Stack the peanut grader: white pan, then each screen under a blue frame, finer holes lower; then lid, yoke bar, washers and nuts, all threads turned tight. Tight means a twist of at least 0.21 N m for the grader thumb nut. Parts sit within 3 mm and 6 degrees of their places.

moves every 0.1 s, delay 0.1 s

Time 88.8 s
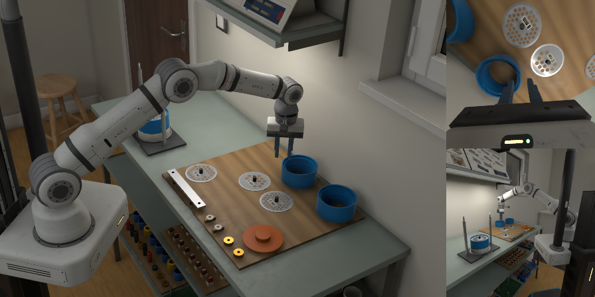C533 R547750624499600500400499508028e468662584

hold
R500500500
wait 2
R502509500
R503517500
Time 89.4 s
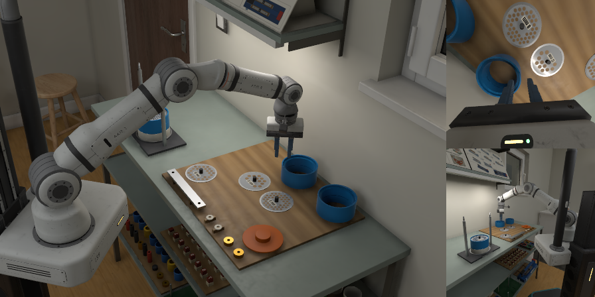C533 R547751624500600500400500508028e468663584

R504524499
R503523499
R501519499
R500514500
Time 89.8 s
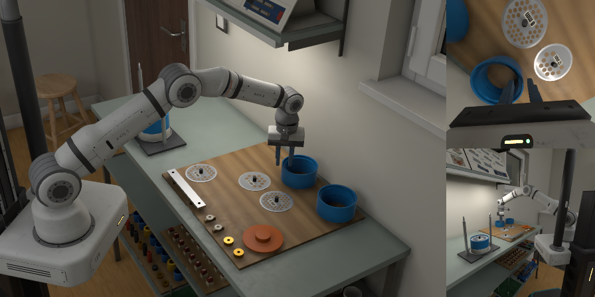C533 R548759624499600500400499508028e470666585

hold
R499502500
hold
R500500501500500499472
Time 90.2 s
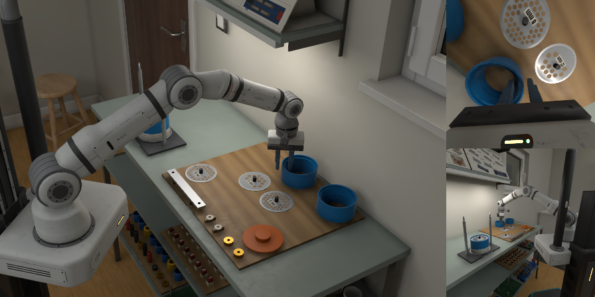C533 R548762624500600500400500508028e470668585

hold
R500500500
hold
hold
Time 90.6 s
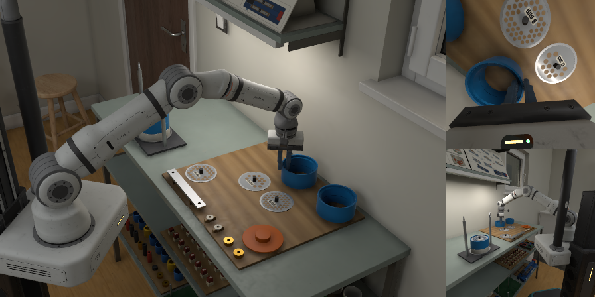C533 R548762624500600500400500508010e470668586

hold
R500495500
R500488500
R500482500
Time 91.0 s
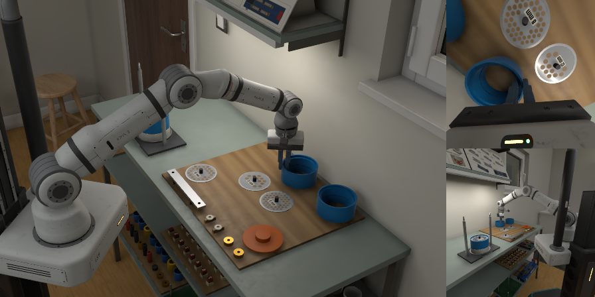C533 R548761624500600500400500508009e470667585

R499481500
R499485500
hold
R500498500
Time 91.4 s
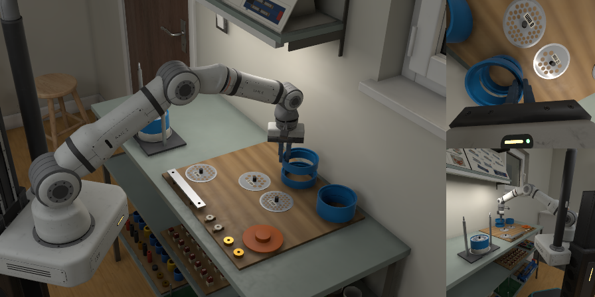C533 R548754624500600500400500508009e469665585

hold
hold
R488494509
R476489519
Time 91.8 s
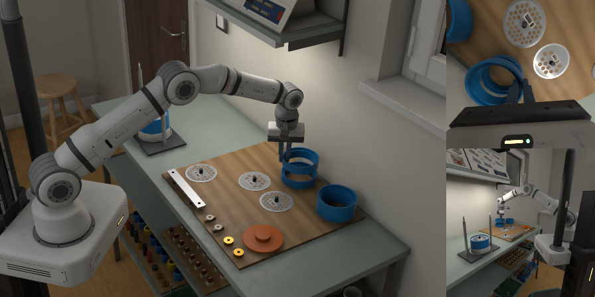C533 R548754624500600500400500508009e469665585

R463485529
R457485533
R454486535
R453486536
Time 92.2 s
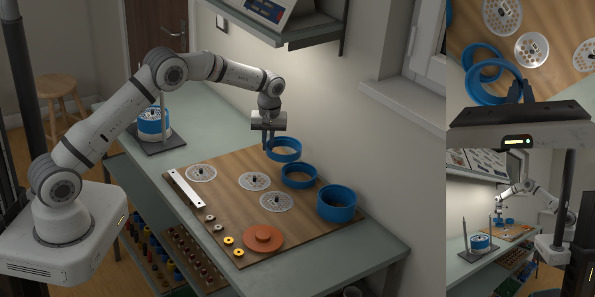C533 R531748638501600500400501508009e458654590

R453486537
R454487537
R454487536500500501500
R453487536
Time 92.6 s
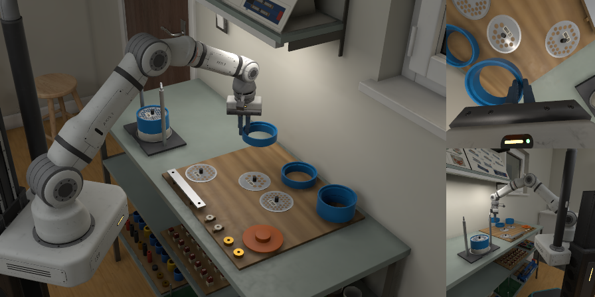C533 R514744650501600500400501508009e450649594

R453487536
R453488537
R453488536
R453487536
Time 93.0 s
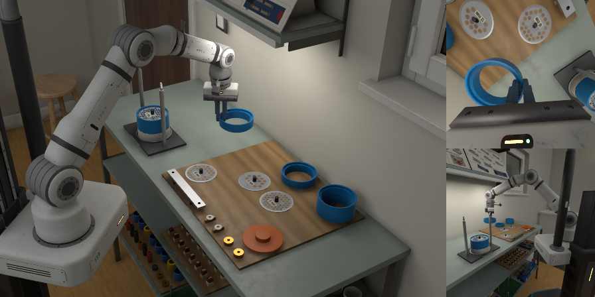C533 R493738667500600500400500508009e437644601

R453487536
R453488536
R452488535500499501500
R451487533
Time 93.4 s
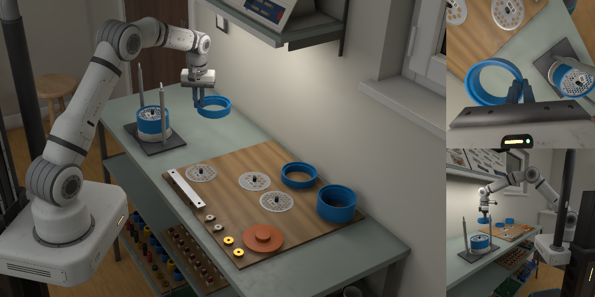C533 R476734679501600500400501508009e430643605

R450487531
R449487528
R447487524
R445487520
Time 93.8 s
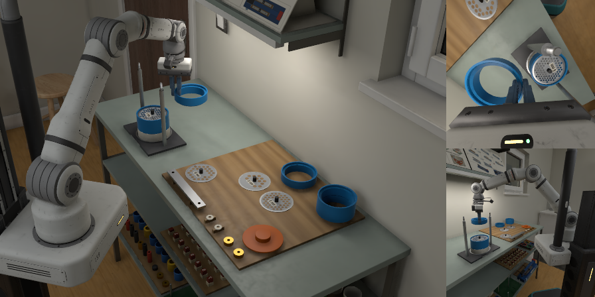C533 R456729691500600500400500508009e421643610

R443489513
R444493506
R451502500
R461513497
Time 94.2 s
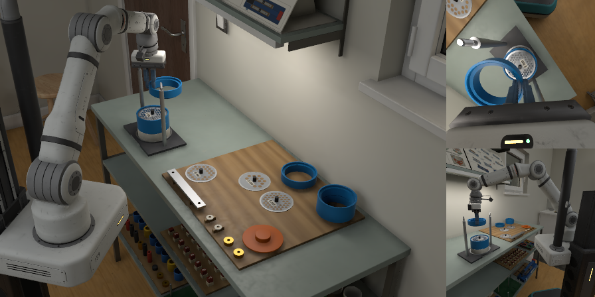C533 R434725696500600500400500508009e410640610

R474529496
R484540497
R492541498
R497535499
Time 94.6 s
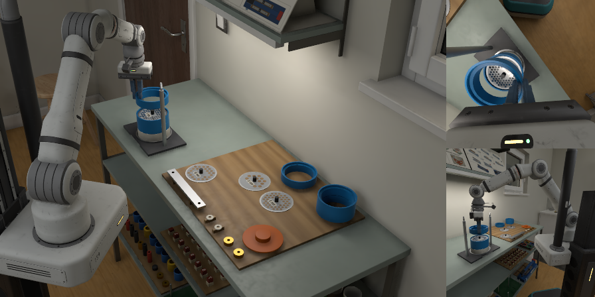C533 R424738694500600500400500508009e405640611

R500523500
R500515500
R500506500
hold
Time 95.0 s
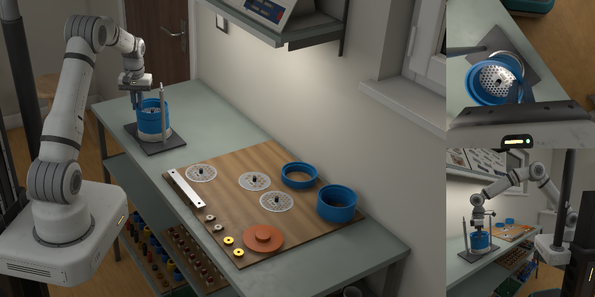C533 R423747695500600500400500508009e406643614

hold
R501500500
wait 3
R500500500500500500519
hold
hold
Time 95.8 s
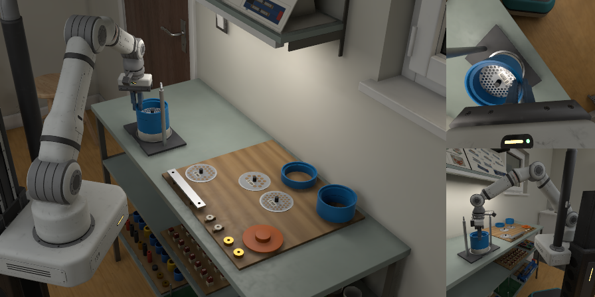C533 R424747694501600500400501508009e405643614

hold
hold
R500500500
R500494500
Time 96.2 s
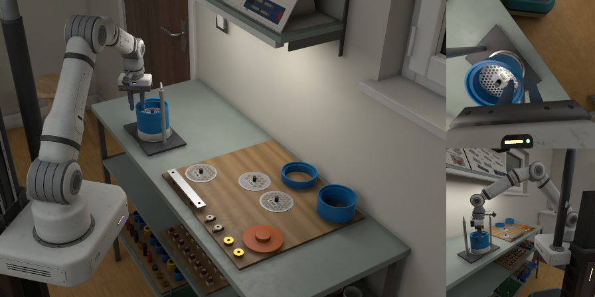C533 R423747694500600500400500508028e405643614

R501483500
R508474497
R520473493
R534476489
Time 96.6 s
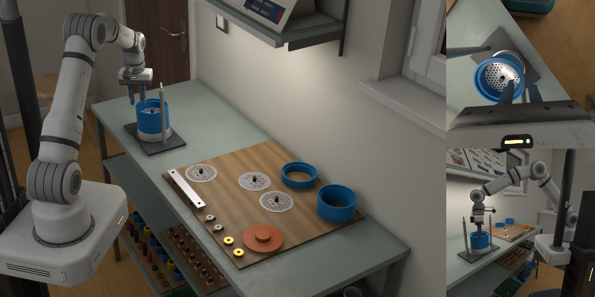C533 R425740694500600500400500508028e406641612

R544476486
R549477484
R551478482
R551481480
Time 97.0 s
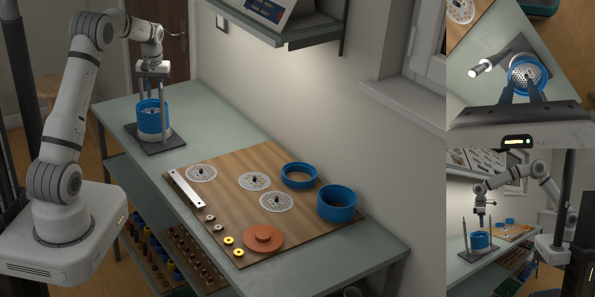C533 R446729687500600500400500508028e414637606

R551485478
R551490475
R551496472
R548502468
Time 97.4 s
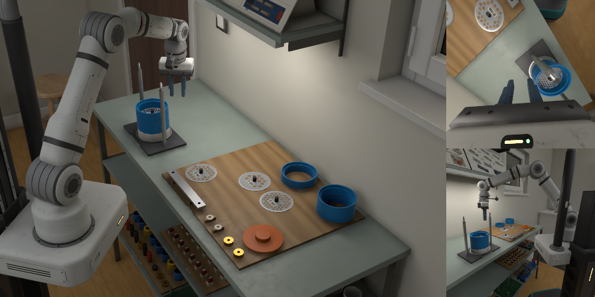C533 R463725679500600500400500508028e420637602

R545508465
R541513462
R539515460
R538516458
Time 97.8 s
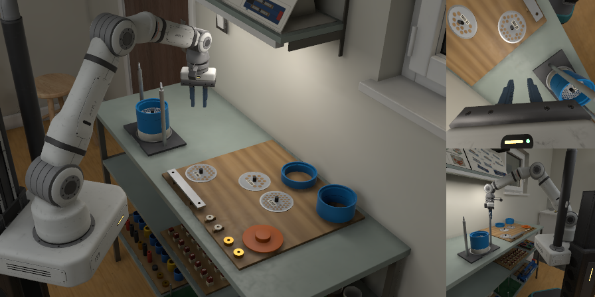C533 R483729663500600500400500508028e430636595

R536516457
R535517456
R535516456
R534516456
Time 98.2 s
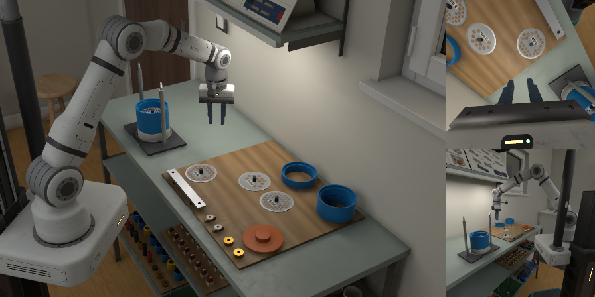C533 R496735648500600500400500508028e435636590

R534516456
R534517456
R535517456
R535517456499501499500
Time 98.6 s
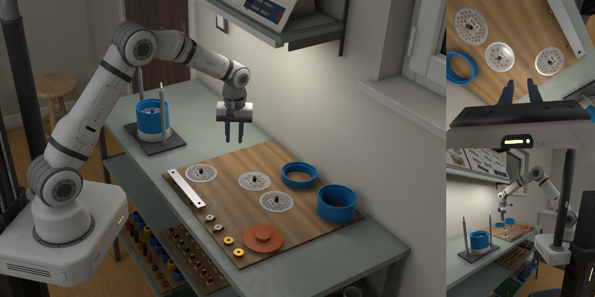C533 R511743628499600500400499507028e445638582

R535517457
R534517457
R534518457
R534519457
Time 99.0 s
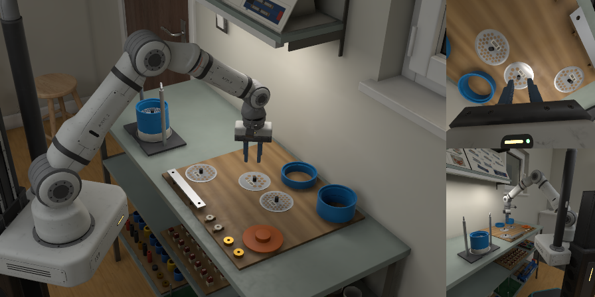C533 R524749613500600500400500508028e451641578

R534520457
R530519462
R523518470
R514514481
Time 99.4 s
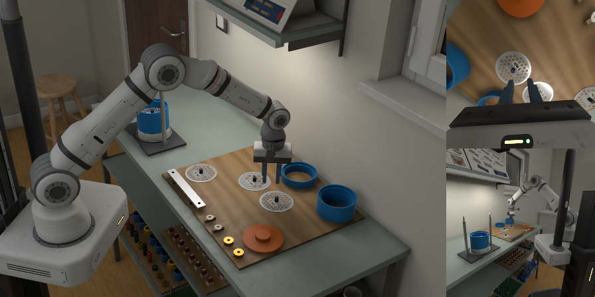C533 R537758595500600500400500508028e463648570

R507507491
hold
hold
hold
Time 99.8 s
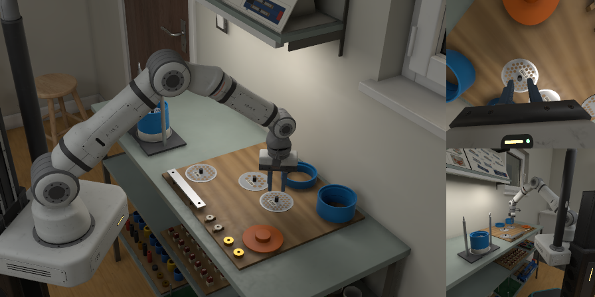C533 R539760593500600500400500508028e465650569

hold
R501508503
R502517505
R502524505
R502523503
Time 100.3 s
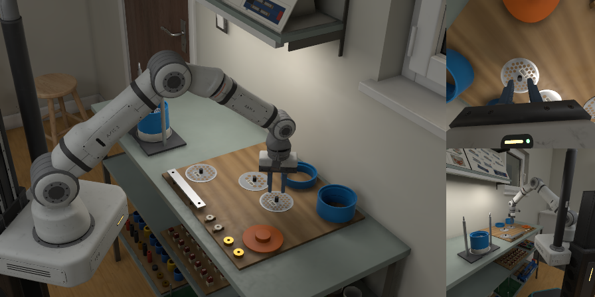C533 R540764594500600500400500508028e467653571

R501518501
R500514500
R500507500
hold
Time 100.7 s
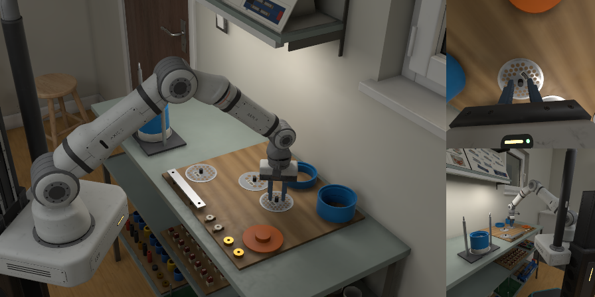C533 R540770595500600500400500508028e469656571

hold
R500500500500500500472
hold
hold
hold
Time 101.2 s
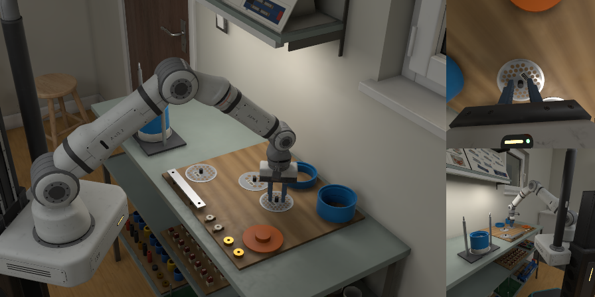C533 R540771595500600500400500508019e469657572

hold
hold
R499498500
R499490500
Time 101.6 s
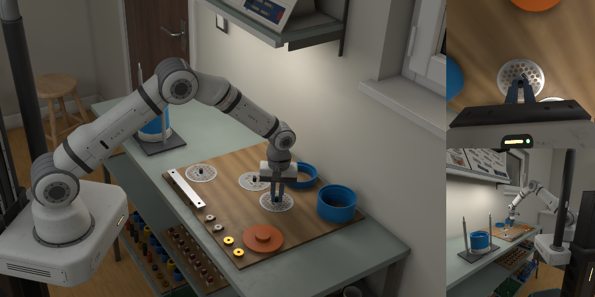C533 R540771595500600500400500508011e469657572

R500482500
R500478500
R500480500
R500487500
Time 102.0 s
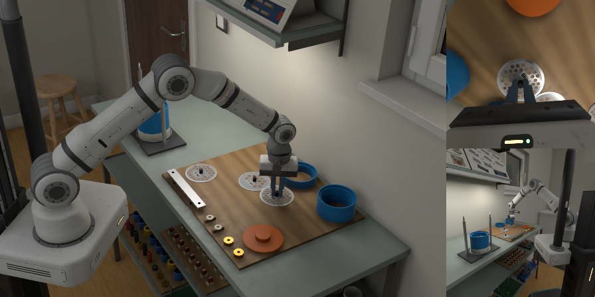C533 R540764595500600500400500508011e466653571

hold
hold
hold
R492494511
R483489522
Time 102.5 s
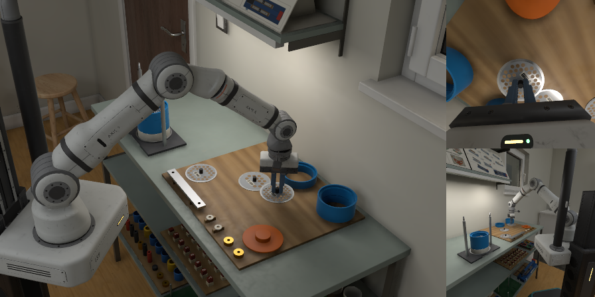C533 R540763595500600500400500508011e466652571

R473485535
R468486541
R466486544
R466487545
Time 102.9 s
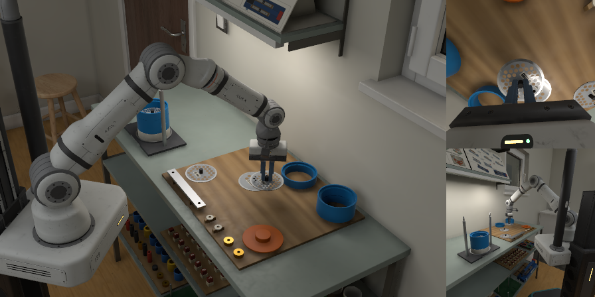C533 R529757609500600499400501508011e457646578

R466487545
R466487545
R466487544
R466487544
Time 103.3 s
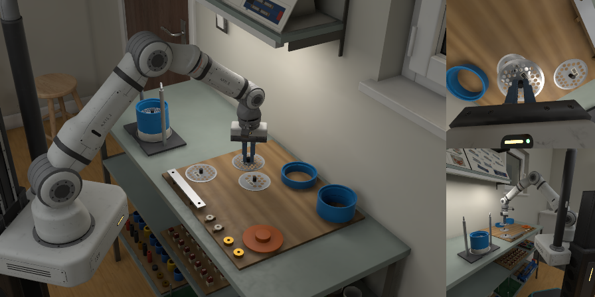C533 R517753625500600499400501508011e451643583

R466487545
R466488545501499501500
R466488545
R466487545
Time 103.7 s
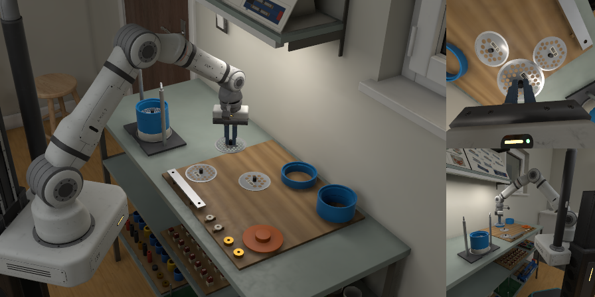C533 R504748642500600499400500508011e443641590

R466487545
R466488545
R466488544
R466488544
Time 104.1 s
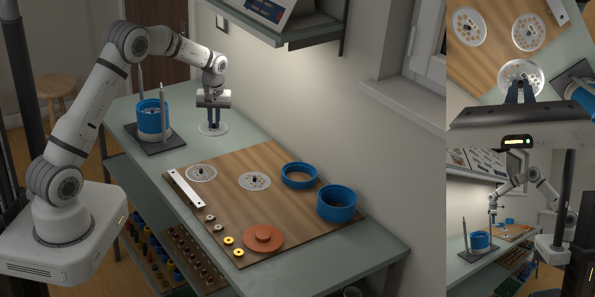C533 R488742663500600500400500508011e434642600

R465488544
R464489544
R462490542
R459491538
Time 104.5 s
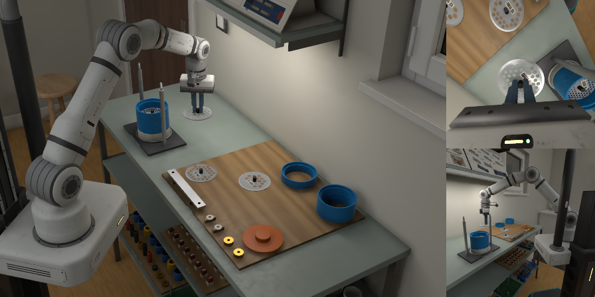C533 R474737680500600500400500508011e427645608

R455492532
R450492525
R446495516
R445498509
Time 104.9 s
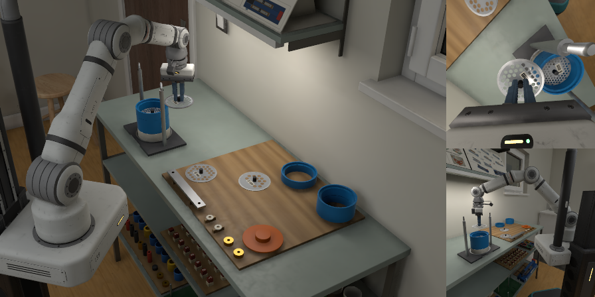C533 R458735691500600500400500508011e421645612

R452503503
R462508500
R478514498
R490518499
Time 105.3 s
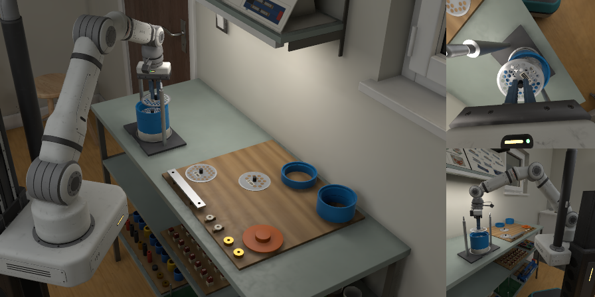C533 R438736694501600500400501508011e411642611

R498518499
R500513500
R500506500
hold
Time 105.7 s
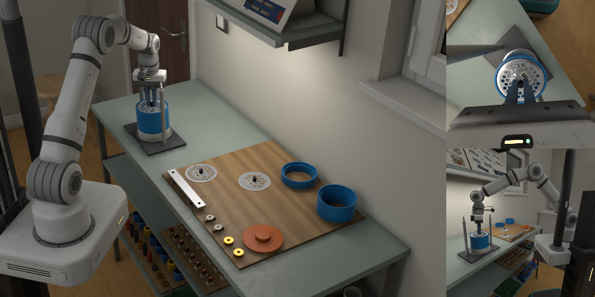C533 R436742693500600500400500508011e411643613

hold
hold
R500500500500500500517
hold
hold
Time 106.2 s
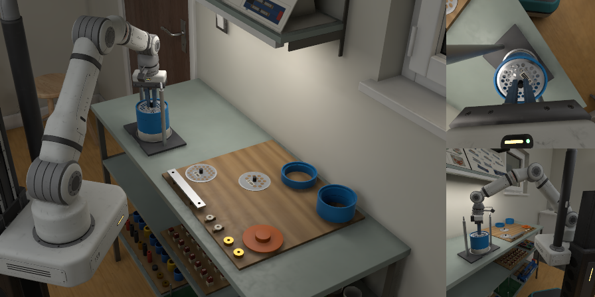C533 R436743693500600500400500508011e411643613

hold
hold
hold
R500494499
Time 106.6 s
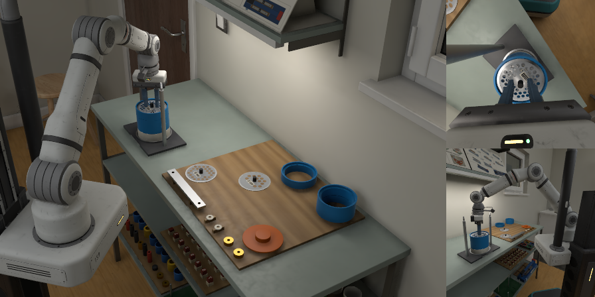C533 R436743693500600500400500508028e411643613

R500483499
R507476498
R519477496
R534482493
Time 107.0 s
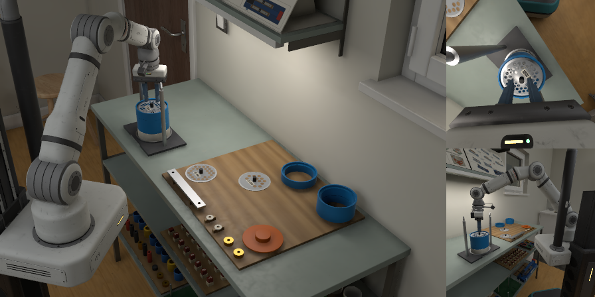C533 R439735693500600500400500508028e412641611

R545484490
R551485486
R553488483
R553492480
